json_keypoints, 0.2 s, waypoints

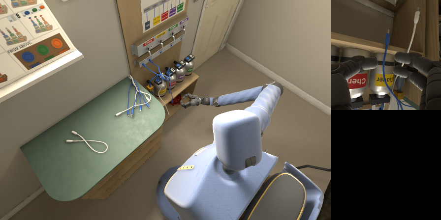R 619 -540 568, 79 36 -49, -43 90 -4, 30, tips 0 -27 159, 15 26 160, -15 26 160. Base. Camera 152 232 1950, 32 -36 -88, -69 -72 5
{"arm": {"points": [523.5, -582.9, 626.6, 629.5, -562.6, 568.6, 607.9, -517.2, 566.8], "thumb": [0.0, -27.1, 158.5], "index": [15.2, 25.7, 160.2], "middle": [-15.2, 25.9, 159.8]}, "base": [0.0, 0.0, 0.000]}

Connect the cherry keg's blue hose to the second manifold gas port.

{"arm": {"points": [546.0, -542.2, 594.5, 662.6, -537.9, 558.2, 651.1, -492.7, 556.6], "thumb": [0.0, -25.1, 158.0], "index": [15.2, 23.7, 159.7], "middle": [-15.2, 23.8, 159.9]}, "base": [0.1, -0.1, 0.000]}
